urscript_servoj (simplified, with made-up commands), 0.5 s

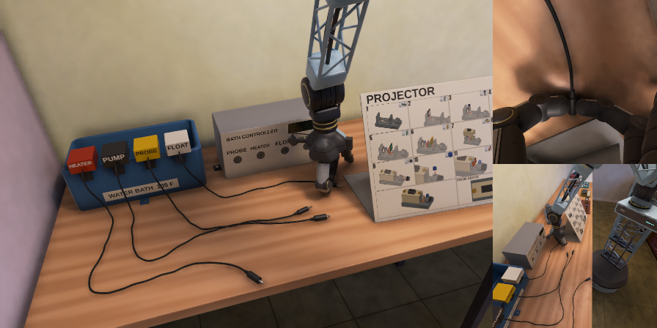R joints 3 55 -27 107 34 32 36, 601 -266 4, -12 -3 -99, 5 -100 3, 7, tips 0 -19 155, 30 119 162, 0 11 153, -30 119 162. Torso joints 615. Camera 403 504 617, 42 -71 -56, -88 -47 -7
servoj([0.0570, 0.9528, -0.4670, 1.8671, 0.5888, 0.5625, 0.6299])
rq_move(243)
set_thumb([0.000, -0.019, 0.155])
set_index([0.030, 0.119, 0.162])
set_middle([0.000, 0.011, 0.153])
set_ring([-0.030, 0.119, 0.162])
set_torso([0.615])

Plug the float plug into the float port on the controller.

servoj([0.0251, 0.9267, -0.4355, 1.9158, 0.5512, 0.5139, 0.5596])
rq_move(236)
set_thumb([0.000, -0.020, 0.157])
set_index([0.030, 0.105, 0.172])
set_middle([0.000, 0.017, 0.160])
set_ring([-0.030, 0.106, 0.172])
